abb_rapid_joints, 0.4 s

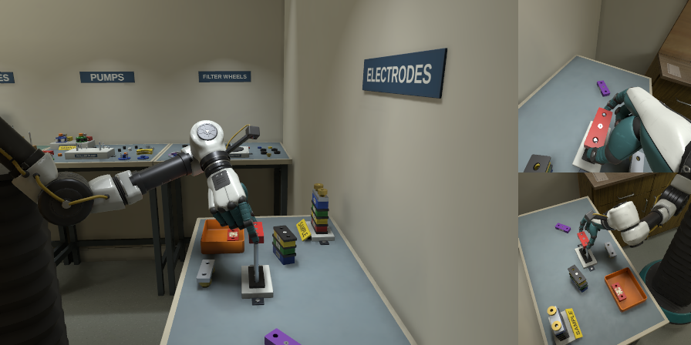R joints 29 4 78 -42 -99 114, 524 -393 128, 39 -20 -90, -45 -89 0, 46, tips 16 4 125, 15 85 125, 6 44 63, -10 42 56, -22 41 51. Torso joints 441. Base. Camera 196 -998 432, 48 84 -26, 87 -49 0
MoveAbsJ [29.0,3.7,77.6,-41.5,-98.9,114.3], vmax, fine, tool0;
g_MoveTo 46.2;
Set_thumb [15.5,3.7,124.6];
Set_index [15.4,85.3,125.4];
Set_middle [6.2,44.4,63.3];
Set_ring [-10.4,42.0,56.2];
Set_little [-21.9,41.5,50.6];
Set_torso [440.7];
Set_base [0.0,0.0,0.0];

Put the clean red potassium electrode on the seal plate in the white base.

MoveAbsJ [26.4,3.3,71.3,-41.2,-92.4,120.4], vmax, fine, tool0;
g_MoveTo 31.0;
Set_thumb [15.9,18.8,124.6];
Set_index [16.3,69.8,124.3];
Set_middle [6.2,44.5,63.3];
Set_ring [-10.6,42.2,56.1];
Set_little [-21.5,41.5,50.5];
Set_base [-0.1,-0.1,0.0];
